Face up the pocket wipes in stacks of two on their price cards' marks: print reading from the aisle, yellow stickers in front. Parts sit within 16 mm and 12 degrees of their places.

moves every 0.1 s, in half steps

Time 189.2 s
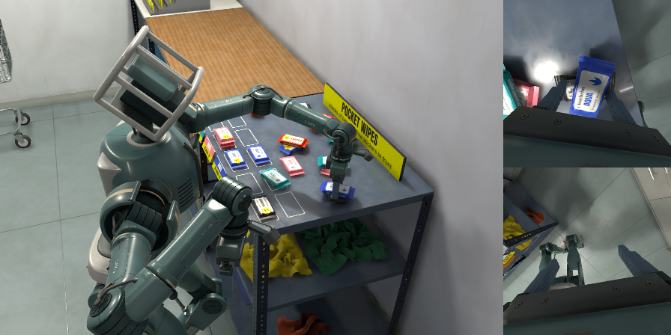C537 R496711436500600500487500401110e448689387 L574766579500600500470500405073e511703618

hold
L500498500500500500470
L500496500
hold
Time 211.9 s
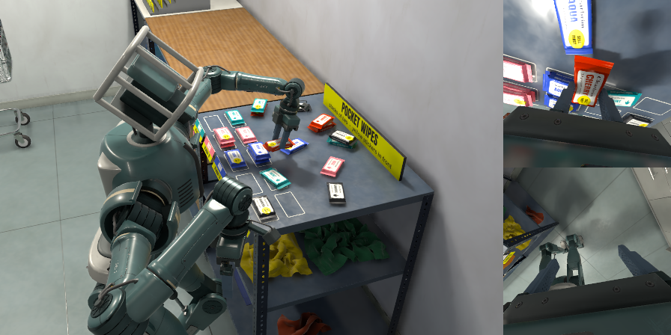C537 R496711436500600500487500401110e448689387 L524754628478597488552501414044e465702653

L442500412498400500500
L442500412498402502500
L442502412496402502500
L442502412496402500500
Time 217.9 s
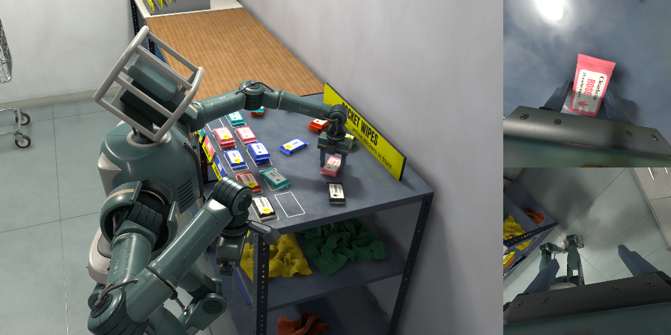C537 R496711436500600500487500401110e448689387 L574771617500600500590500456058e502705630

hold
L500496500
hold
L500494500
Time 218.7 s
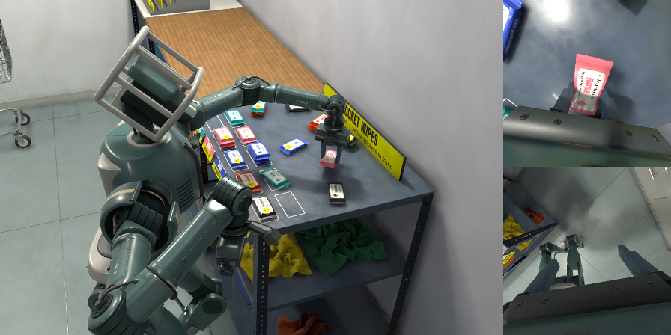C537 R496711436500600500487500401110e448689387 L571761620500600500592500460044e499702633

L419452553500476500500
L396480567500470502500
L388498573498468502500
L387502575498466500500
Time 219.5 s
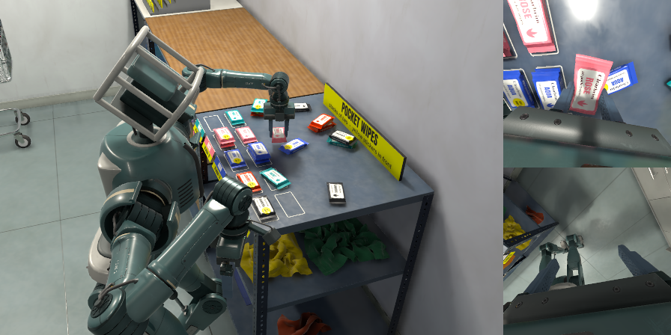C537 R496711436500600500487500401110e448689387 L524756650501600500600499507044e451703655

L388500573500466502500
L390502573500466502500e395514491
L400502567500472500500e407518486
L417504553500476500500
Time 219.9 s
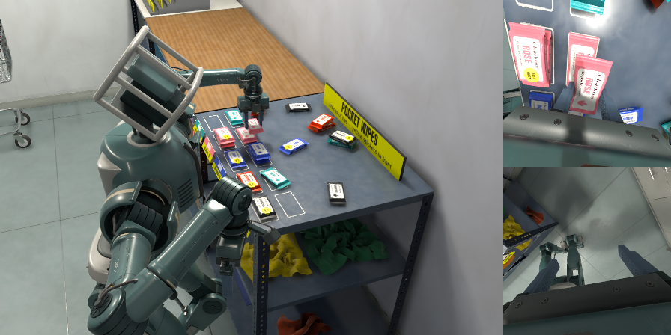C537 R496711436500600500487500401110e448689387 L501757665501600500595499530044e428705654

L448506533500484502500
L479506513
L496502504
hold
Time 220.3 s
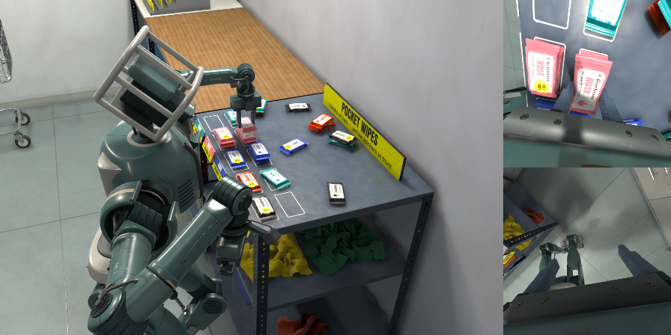C537 R496711436500600500487500401110e448689387 L496758668500600500594500535044e423706652

hold
hold
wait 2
L502524500
L502544500500502500500
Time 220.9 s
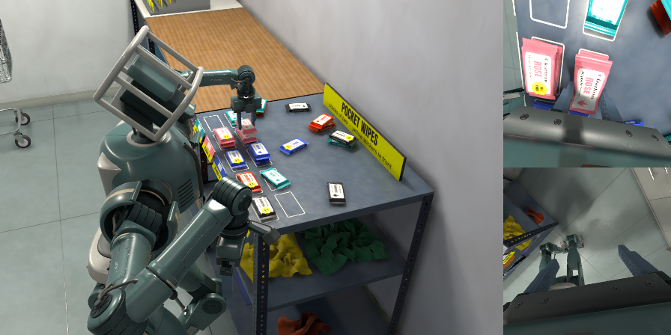C537 R496711436500600500487500401110e448689387 L496761668500600500594500534044e423706652

L502542502
L500528502
L500514500
hold
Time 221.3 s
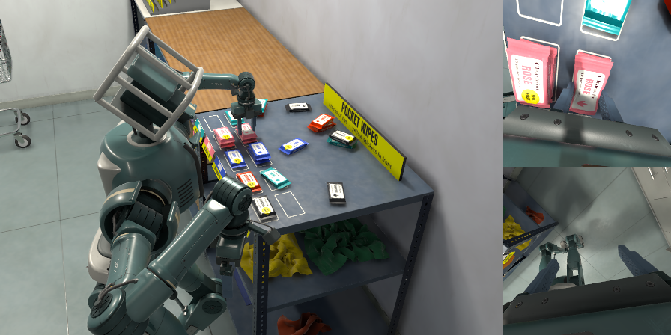C537 R496711436500600500487500401110e448689387 L496766669500600500594500534044e423705653

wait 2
L500498500500500500529
hold
L500498500
L500494500
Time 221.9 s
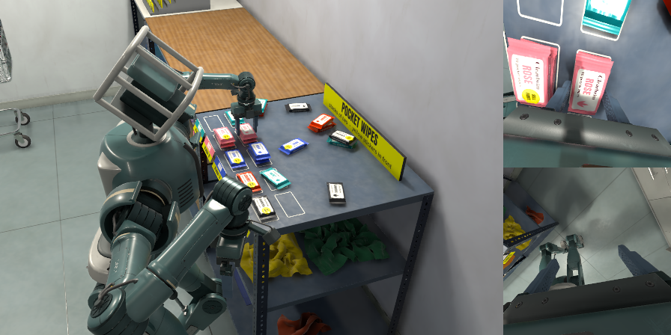C537 R496711436500600500487500401110e448689387 L496766669500600500594500534063e423705653

L500480500
L504468498498504500500
L527466488500522500500e526502506
L556474474500542500500e547502511
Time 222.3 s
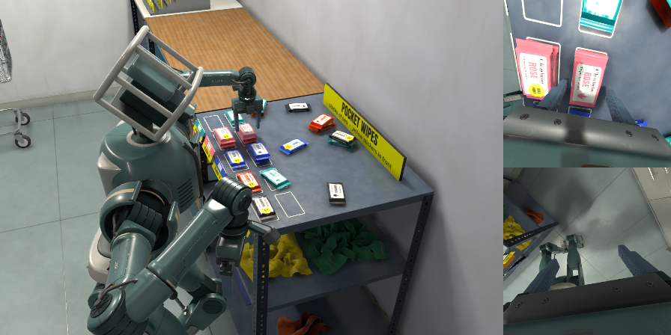C537 R496711436500600500487500401110e448689387 L499760668500600500596500527073e425705653

L588486460500566500500e579494515
L611494449500586500500
L623498444502592500500
L623500444502592498500
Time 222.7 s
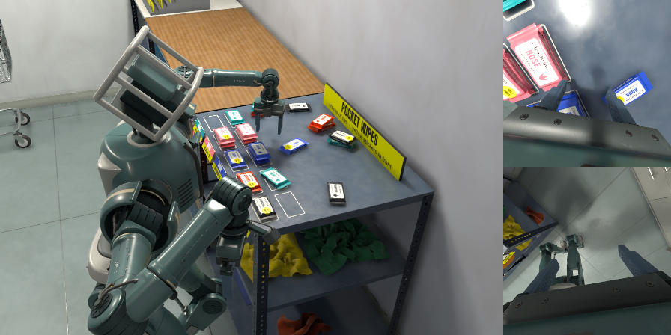C537 R496711436500600500487500401110e448689387 L518758659500600499597500477073e447703655

L609508449500584498500
L591514456500572498500
L556516474500544498500
L521512491500518498500
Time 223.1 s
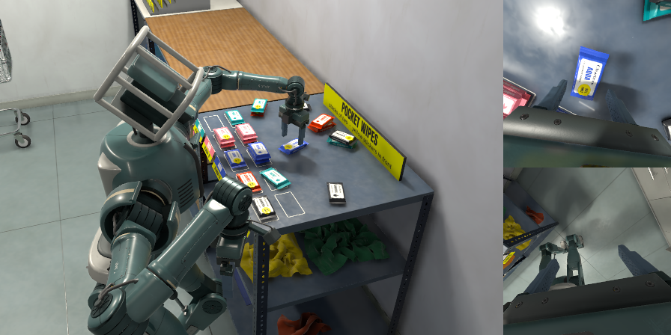C537 R496711436500600500487500401110e448689387 L540760648500600499569500427073e466702652

L504508500
hold
hold
hold
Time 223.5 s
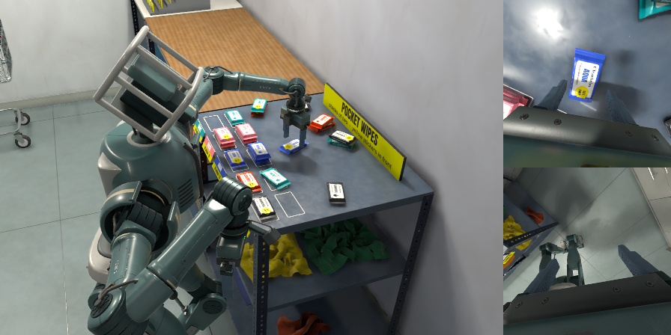C537 R496711436500600500487500401110e448689387 L541762648500600499566499425073e466702652

L497512510502498500500
L495526516502496502500
L497530512
L500526504500498500500
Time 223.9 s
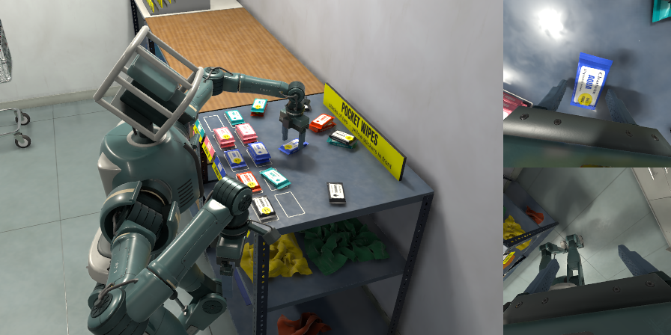C537 R496711436500600500487500401110e448689387 L541767650499600500567501426073e467703652

L500524502
L500522500
hold
L500504500
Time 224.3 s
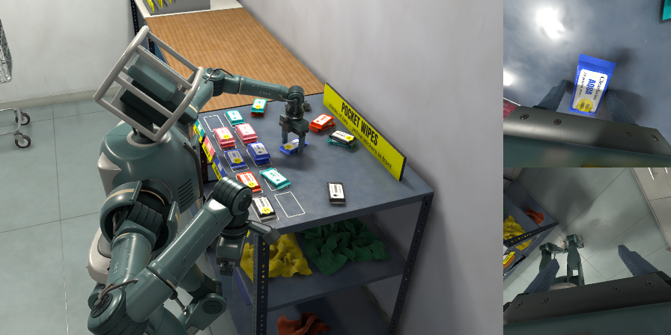C537 R496711436500600500487500401110e448689387 L541771650500600500568500426073e467704652

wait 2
L500498500500500500471
hold
L500496500
hold
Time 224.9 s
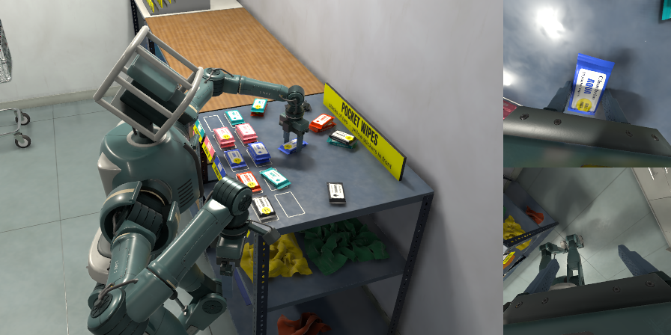C537 R496711436500600500487500401110e448689387 L541770650500600500568500426051e467704652

L500498500
L500494500500500500497
L500480500
L496462498500498500500
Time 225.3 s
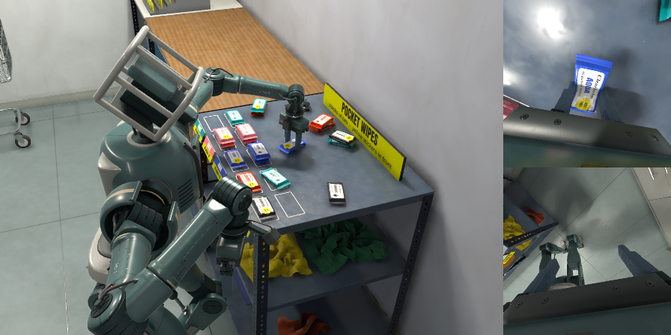C537 R496711436500600500487500401110e448689387 L541768650500600500568500426042e467703652

L477444487500484500500
L452436477500468500500
L420452465500450500500
L397480455498436500503
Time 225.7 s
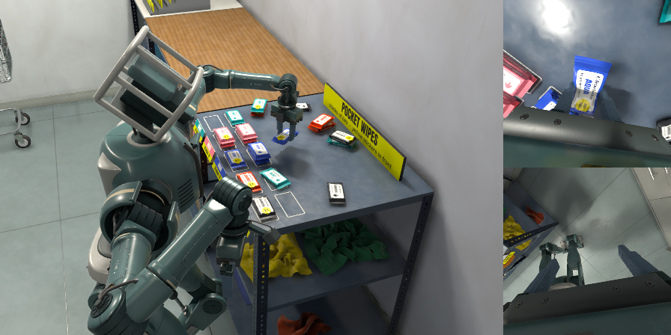C537 R496711436500600500487500401110e448689387 L530756646500600501582500443042e456702655

L389496451498428500500
Re500498500 L387500449498426502500e400514500
L387502449498426502497e399522492
L391502449498430502500
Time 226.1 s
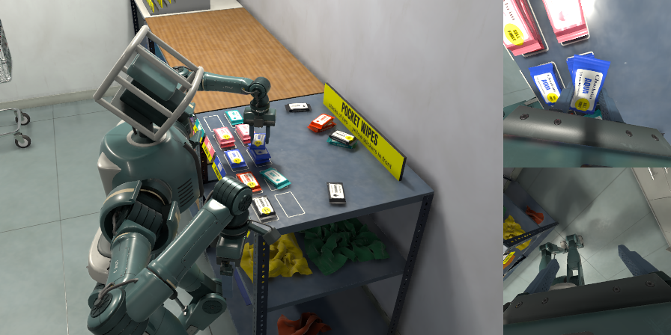C537 R496711436500600500487500401110e448689387 L506756635501600501600499494042e434705655

L399504454498436502500
L413504461498444502500
L446506477498466502500
L477506489498486502500
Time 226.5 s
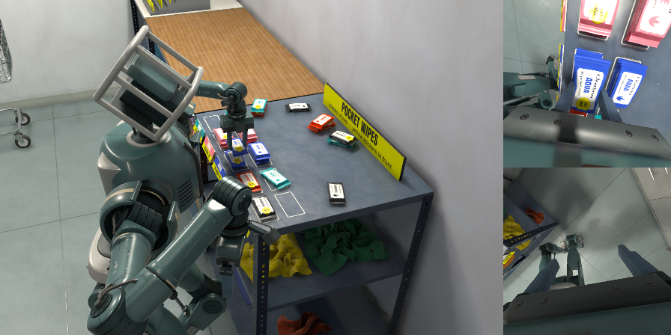C537 R496711436500600500487500401110e448689387 L489756627501600501595499533042e417707651

hold
L498502500
hold
hold
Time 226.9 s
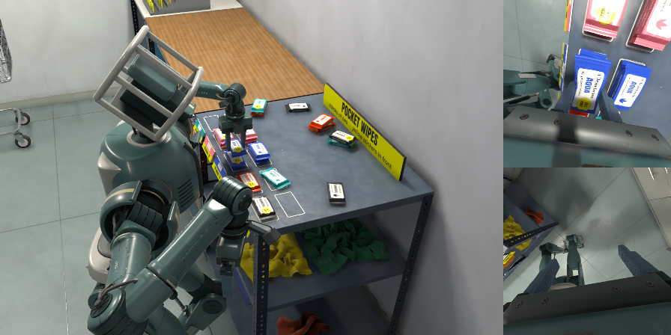C537 R496711436500600500487500401110e448689387 L488757627500600500594500534042e417707650

L502524498
L504548496e502502502
L502544498
L500528500
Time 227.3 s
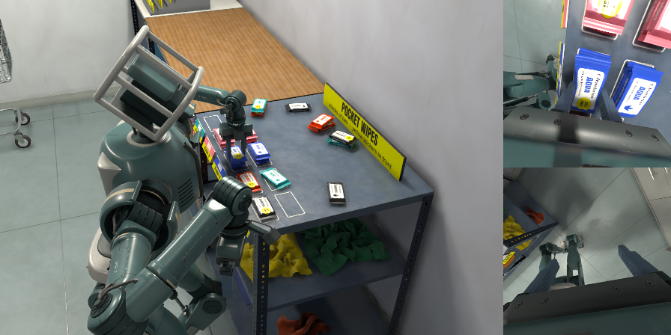C537 R496711436500600500487500401110e448689387 L488764627500600500594500534042e417707651

hold
L500504500
hold
hold
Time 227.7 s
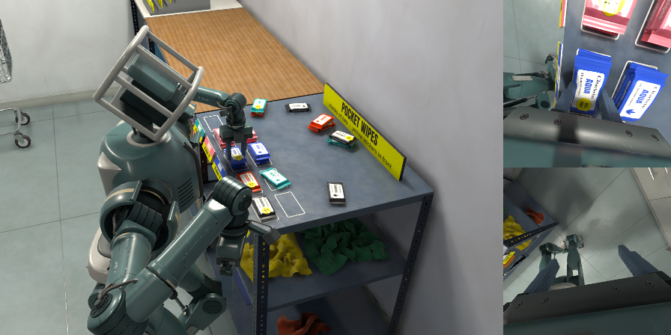C537 R496711436500600500487500401110e448689387 L488766627500600500594500534042e417706651

L500498500498498500531
hold
L500498500500500500500
L500494500
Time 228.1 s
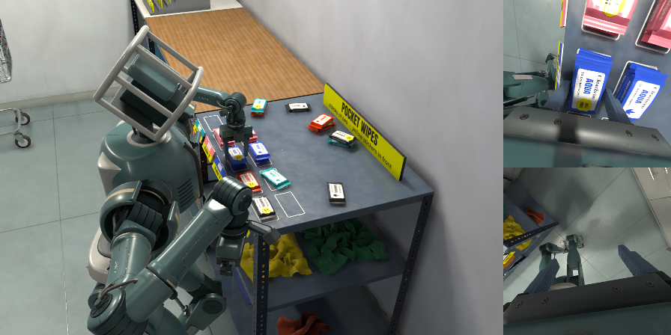C537 R496711436500600500487500401110e448689387 L488765627500600500594500535067e417707651

L500480500
L504466498500504500500
L517466489500520500500
L535474482500538500500
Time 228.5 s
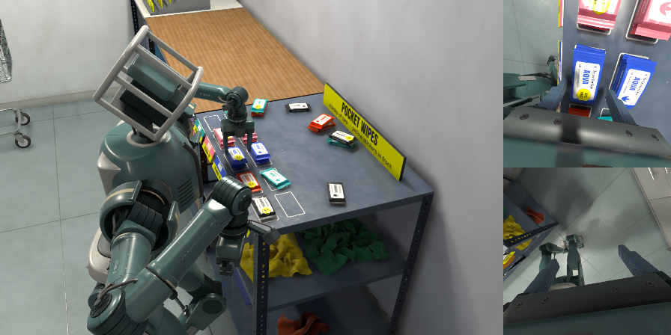C537 R496711436500600500487500401110e448689387 L490760626500600500596500529073e419706651

L554486472500562500500
L568496464500580500500
L576500459500588498500
L578500459500590498500
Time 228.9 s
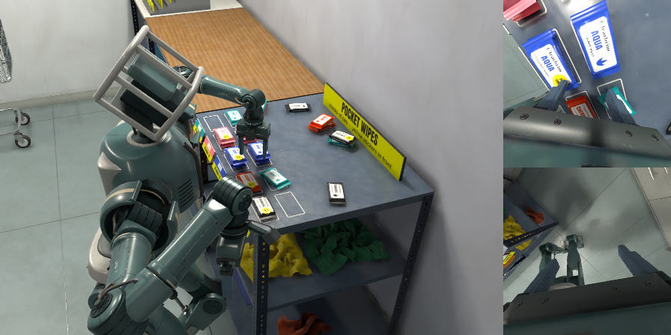C537 R496711436500600500487500401110e448689387 L506758617500600500594500466073e438704655

L576500461500590498500
L576500461500590498500
L576500459500590498500
Re500500500 L576500459500590498500e589488480
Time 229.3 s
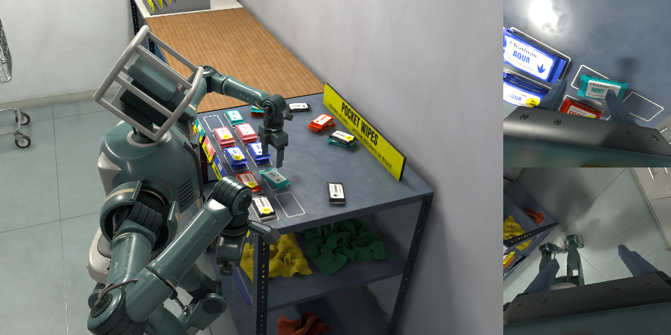C537 R496711436500600500487500401110e448689387 L522758608499600500551500414073e460702654

L576500461500590498500e587484474
L576498461500588498500
L578500459500590498500
L576500461500590498500
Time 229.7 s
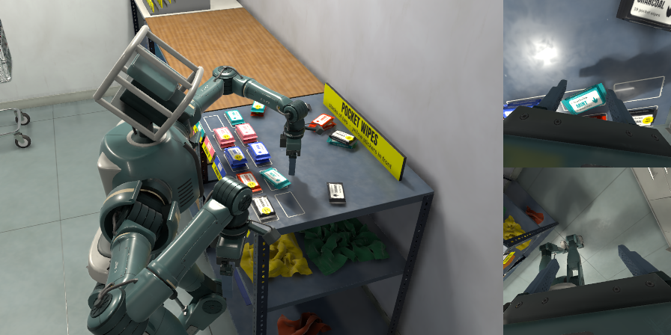C537 R496711436500600500487500401110e448689387 L539758600499600500486500401073e479700647

L576498461500590498500
L576500461500590498500
L576500459500590498500e565490450
L576500459500590498500
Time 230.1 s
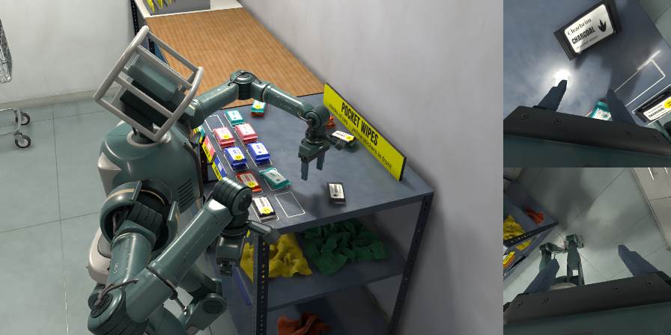C537 R496711436500600500487500401110e448689387 L556758591499600500427499432073e494699637

L576498461500590498500
L574500461500590498500
L568506466500580498500
L556514472500568498500
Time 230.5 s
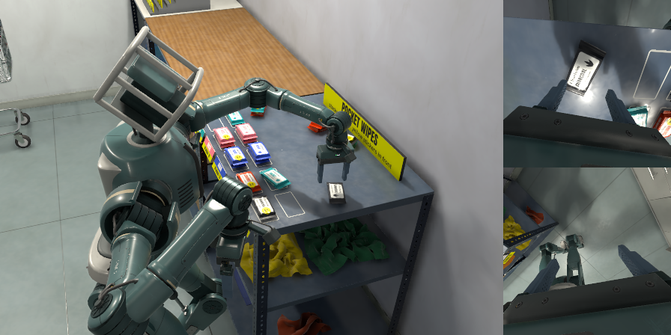C537 R496711436500600500487500401110e448689387 L571759583499600500401499488073e507699624

L535518484500542498500
L514514493500518498500
hold
L500502500
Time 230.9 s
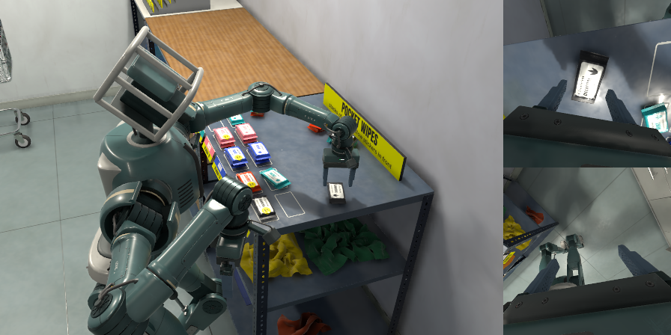C537 R496711436500600500487500401110e448689387 L574762581500600499400500501073e510701619

hold
hold
L500526498
L500550496502500500500
L500546496
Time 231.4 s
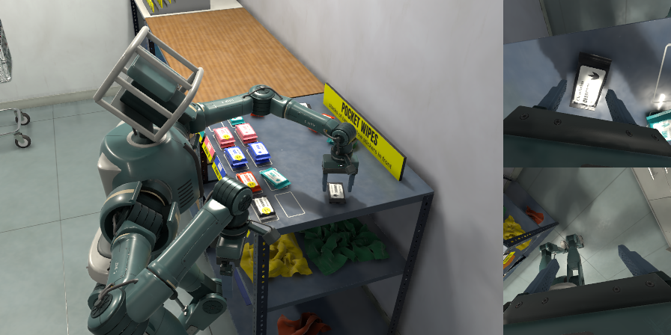C537 R496711436500600500487500401110e448689387 L574768581500600500400500501073e510703619

L500528498
L498514500
hold
hold
hold
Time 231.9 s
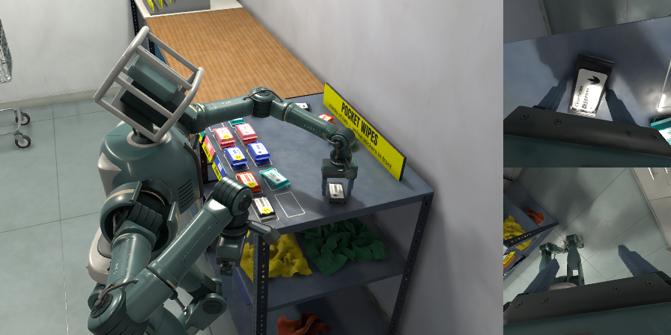C537 R496711436500600500487500401110e448689387 L574771580500600500400500501073e510705618

L500498500500500500470
hold
L502496500
hold
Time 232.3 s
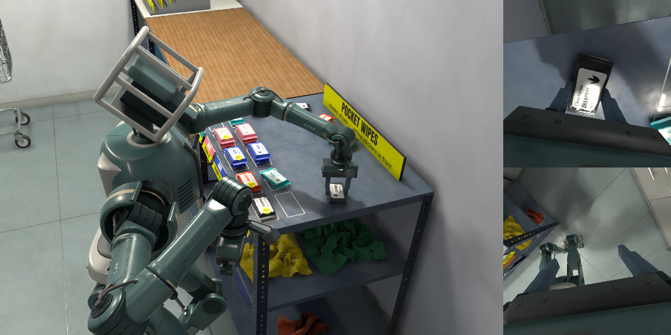C537 R496711436500600500487500401110e448689387 L574770580500600500400500501047e510705618

L500496500
L498494500
L494480498500498500500
L482466495500496500500
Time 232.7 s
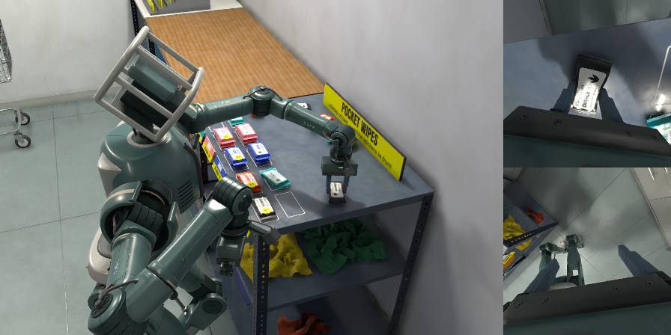C537 R496711436500600500487500401110e448689387 L573767580500600500400500500044e510704619

L447458483500486500500
L408462472498476500500
L381476464498468500500e457478553
L371492460500466502500
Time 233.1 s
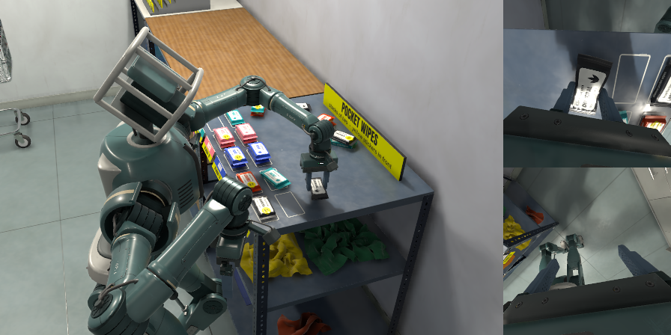C537 R496711436500600500487500401110e448690387 L553761574501600500402501482044e503699628

L377502464500468502500
L398504470498472502500
L435506480498482502500
L473506492
